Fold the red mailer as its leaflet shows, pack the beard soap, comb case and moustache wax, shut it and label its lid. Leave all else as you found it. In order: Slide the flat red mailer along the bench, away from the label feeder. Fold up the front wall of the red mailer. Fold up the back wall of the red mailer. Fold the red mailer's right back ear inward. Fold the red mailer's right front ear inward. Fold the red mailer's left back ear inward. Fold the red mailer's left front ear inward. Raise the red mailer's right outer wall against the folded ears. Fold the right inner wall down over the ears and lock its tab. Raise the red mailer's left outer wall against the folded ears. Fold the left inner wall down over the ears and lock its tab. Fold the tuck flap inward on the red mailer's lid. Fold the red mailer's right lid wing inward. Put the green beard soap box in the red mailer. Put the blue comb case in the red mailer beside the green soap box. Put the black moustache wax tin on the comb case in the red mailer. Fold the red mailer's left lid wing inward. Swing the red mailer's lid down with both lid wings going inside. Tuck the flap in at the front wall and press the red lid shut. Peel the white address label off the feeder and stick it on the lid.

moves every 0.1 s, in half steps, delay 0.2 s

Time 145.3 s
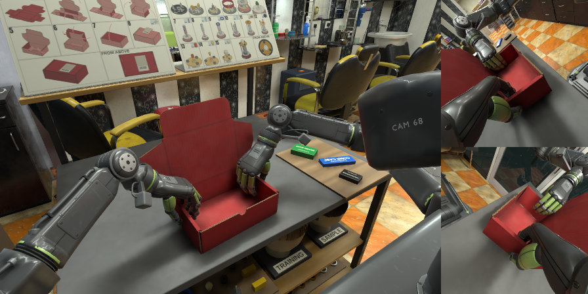C529 R525619398502600503423504436004t515540623i521560625m504559625r487557621l472557609e610584392 L475617367508600504413509451020t516464625i521429626m504429626r486432622l471437610e430583285

L496504498509500485500t501489496i500508498m500502499r501502499l502499499
Lt502477491i500514496m500504498r501504499
Lt503469486i499518495m500507497r500505499l501500499
Lt503471487l500503499
L498498498503498494500t503472487
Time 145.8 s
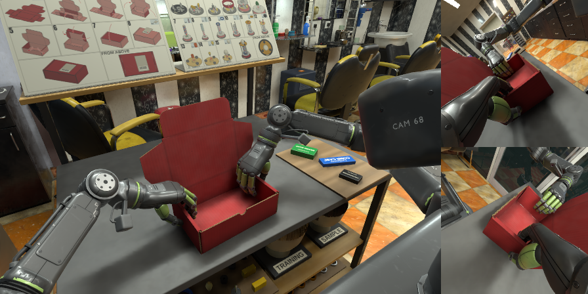C529 R525619398502600503423504436004t515540623i521560625m504559625r487557621l472557609e610584392 L475618367527595515417531454018t516464624i521431626m504431625r487433622l472434610e429590279

L496498496508498483500t503473487m501508497
L494496497514500476500r501506498
L494494497515498472500l501505499
L494492499512498477500
L496492500507498487500
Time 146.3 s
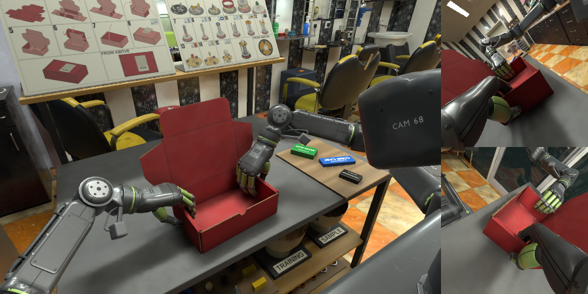C529 R525619398502600503423504436004t515540623i521560625m504559625r487557621l472557609e610584392 L475618367536591519420541456016t516462624i521431626m504431625r487432622l471433609e429594276

hold
Rt502518493r501496498 L500490500
Lt503475489l501507499
L500492500500496502500
L502492502495496513500
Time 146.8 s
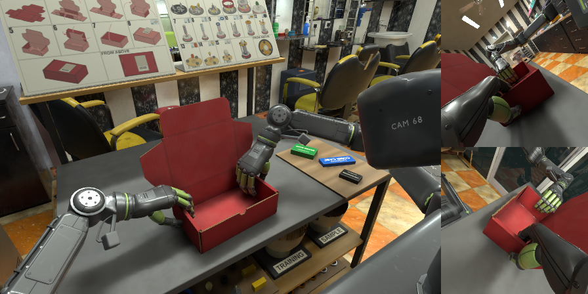C529 R525619398502600503423504436004t515541623i521560625m504559625r487557621l472557609e610584392 L475618366544587523424549458016t516462623i521430626m504431626r487432622l471431609e429597275

L504494502490496521500
L504496502488496523500e498462516
L504496502492498519500
L502496500497498508500
Lt503473488r500504499l500502500
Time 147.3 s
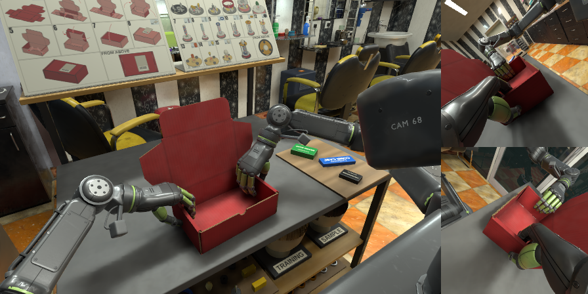C529 R525619398502600503423504436004t516541623i521560625m504559625r488557620l472557609e610584392 L475618367533593517419537455016t516462623i521431626m504432625r487433622l471433609e429591278

hold
hold
L498498498505498489500
L496496498512498479500
L496494496515498472500
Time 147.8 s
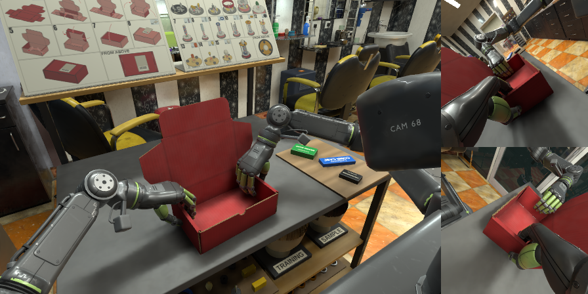C529 R525619397502600503423504436004t516541623i521560625m504559625r488557620l472557609e610584392 L475618367527595515417531454015t516463624i521432626m504432625r487433622l471434609e429590278

L496494498513498474500
L498494498508498483500
L500494500r501506498l501507499
hold
hold
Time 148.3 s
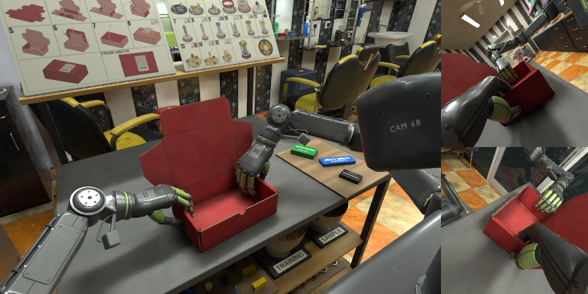C529 R525619397502600503423504436004t516541623i521560625m504559625r488557620l472557609e610584392 L474618366544587524424550458014t516462623i521433626m504433625r487433622l471431610e429596274

hold
L502496502497498508500
L504498502492498519500
L506500501488498521500
L506502501488498521500i500515495m500505498r500504499l501504499
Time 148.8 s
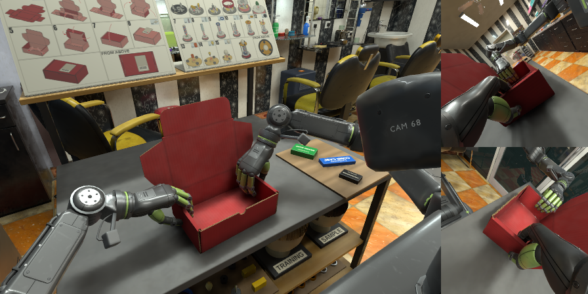C529 R525619397502600503423504436004t516541623i521560625m504559625r488557620l472557609e610584392 L474617367541589522422546457014t516462623i521433626m504433625r488434622l471432610e429595275

L504500500491498515500
hold
hold
hold
hold
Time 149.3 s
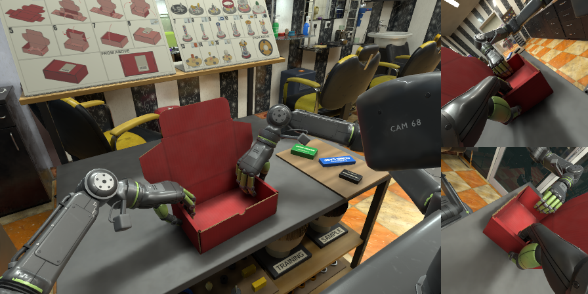C529 R525619397502600503423504436004t516541623i521561625m504559625r488557620l472557609e610584392 L475618367526595515417530454013t516462624i521434625m504434624r487435621l472435609e429590279

L502500498
Ri500492497m500493496
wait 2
Lt498498501i500508499m500508499r500511497l501511497
Lt497496501i500510498m500509498r500512496
Lt497492500
Lt498485497m500507497
Lt498479494l503506498
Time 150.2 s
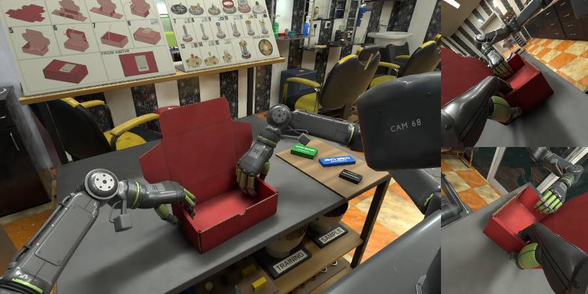C529 R525619397502600503423504436004t516541623i521561625m504559624r488557620l472557609e610584392 L475618367527595515417531454014t515465625i521435625m504436624r487437621l471438608e429590279

Lt496485495i500508498
L498504498t495489496
hold
hold
hold
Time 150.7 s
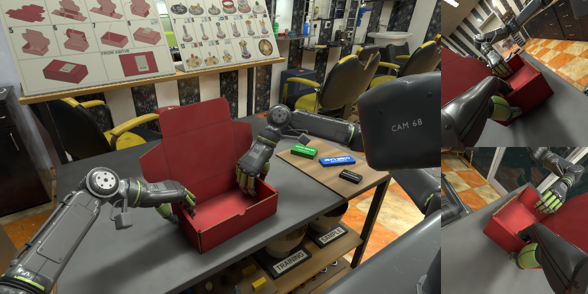C529 R525619397502600503423504436004t516541623i521561625m504560625r488557621l472557609e610584392 L475617367526595514416530454014t514466626i522437625m504438624r486440620l471440608e429590279

L494504497507498489500
L491502495512498479500
L491502495515496474500e497526470
L492502497516496476500
L492500497511496485500
Lt496489497
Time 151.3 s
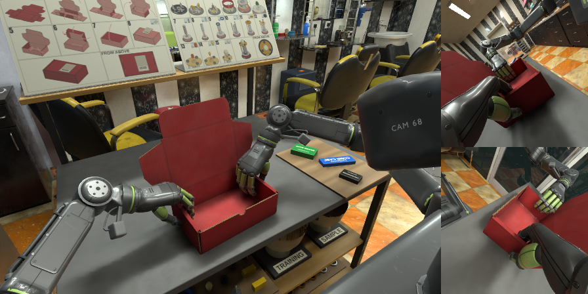C529 R525619397502600503423503436004t516541623i521561625m504560625r488557621l472557609e610584392 L475617367535592519420540456014t514468626i522438625m504439624r486440620l470439608e429594276

Lt497485495
Lt496483494
L498500500502496500500t497487496i500505499m500504498r501505498l501505499
L504502502492498517500t499496499i500502499m500501499r500502499l501502499
L509506505483498534500t500502500i500499500m500499500r500499500l500499500
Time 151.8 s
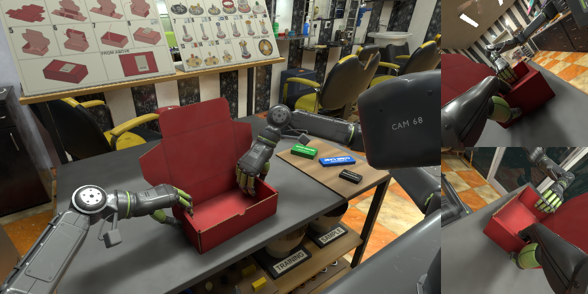C529 R525619397502600503423504436004t516541623i521561625m504560625r488557621l472557609e610584392 L475618366542588522423548458013t514467626i522438625m504439624r486440620l470438609e429596275

L509512505482496536500t500504500i500497500m500497500r500497500l500497500
L508518503485496530500
L506514503489498525500
L506510501490500521500t500504500i500501500m500500501r500501500l500499500
L504504500493500513500t501501499i499503500m500503501r501502501l501500500e504480516
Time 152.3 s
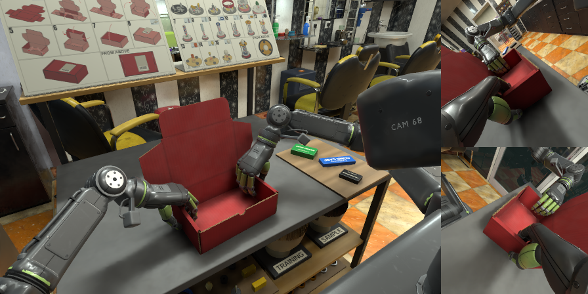C529 R525619397502600503423504436004t516541623i521561625m504559624r488557621l472557609e610584392 L475621367517598509415519452019t514470626i522435625m504436624r486437621l470435609e429589281

Lt501499499r501501501l502500500
L500498500500500502500i499504499
Lm500503500
Lt501492500i500499500m500499500r500506500l500505501
Lt501490500i500508499m501511495r501512495l502511497
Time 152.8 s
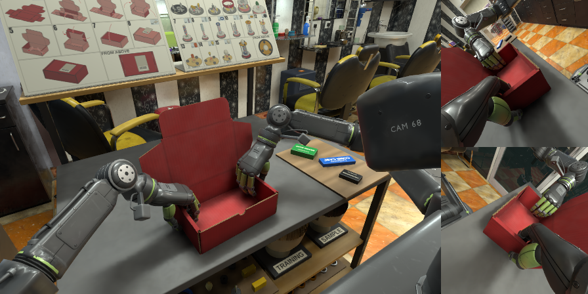C529 R525619397502600503423504436004t516541623i521561625m504560624r488557621l472557609e610584392 L476622367509599505413510451018t514471625i521437626m504437625r487438622l472435609e430585284

Lt501489499i500512496m501512494r501512495l502511497
L500500498t501484498r501512495l503510497
Lt501480495m500508496r501511494l504509496
Lt502476493r502511494l504509496
Ri499492498m501492496r501495498 Lt501478493m500504498r502511494l504509496
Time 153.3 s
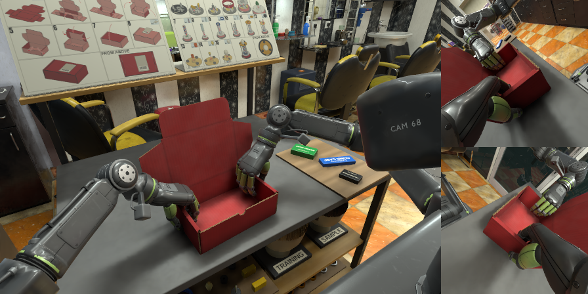C529 R525619397502600503423504436004t516541623i521561625m504559624r488557621l472557609e610584392 L476622367509600505413510452009t515467626i522443624m504444622r487445620l474446607e430585285

Lt500479493r502511494l504509495
hold
hold
R502504498t501508497i500496499m500496498r500498499 L502504500
R502502498500502500500t500501500i501500500m499500500r499500500 L502510500
R502502498502506500500t500498500i500502500m500502500r500502500l500502500
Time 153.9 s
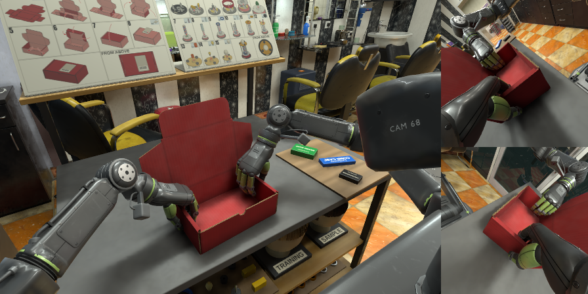C529 R525619397502600503423504436004t516541623i520561625m505560624r488557621l472557609e610584392 L476622367508600504413509452005t515466626i521445623m504446621r488448618l475449605e430585285

R502496498502512500500t500498500i500503500m500503500r500503500l500503500
R502464498500512500500
R500430500500508502500
R500414500500508502500i500497500m500499500
R502416500500508500500e494454499 L502508498t498493497r501506497l500500501
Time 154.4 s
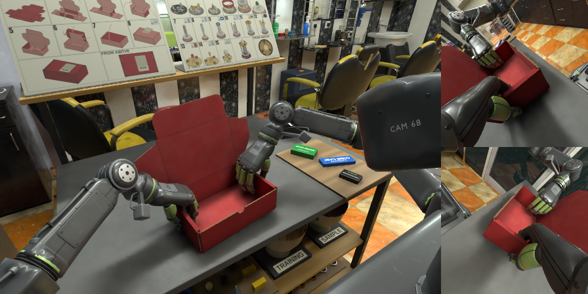C529 R525614397503600503419504442010t515538623i521564625m504563625r488561621l472561609e611583392 L476622367508600504413509452005t515466626i521446623m504447621r488450617l476451604e430585285

R506446501r501497499e498466498 Lt498489495r501510494
Rl501495499e498492500 Lt498488494l499499502
Ri500497499r501496499l501494499 Lt499484493
Rm500498499l501493499 Lt501480492r504510494
R507494505i500496499r500496498l501492499 Lt503476491l501500499
